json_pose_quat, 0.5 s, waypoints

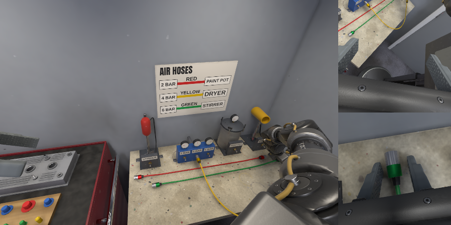R 202 -917 16, -21 -57 -79, -94 34 0, 40. L 407 56 535, -18 -81 -56, -94 -3 34, 110. Base. Camera 123 -52 735, 68 -48 -56, -58 -82 0
{"right": {"position": [0.202, -0.917, 0.016], "rotation": [0.265, 0.545, -0.774, 0.184], "gripper": 0.040}, "left": {"position": [0.407, 0.056, 0.535], "rotation": [0.418, 0.684, -0.559, 0.211], "gripper": 0.110}, "base": [0.000, 0.000, 0.000]}

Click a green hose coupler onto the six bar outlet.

{"right": {"position": [0.202, -0.916, 0.016], "rotation": [0.264, 0.540, -0.777, 0.188], "gripper": 0.000}}
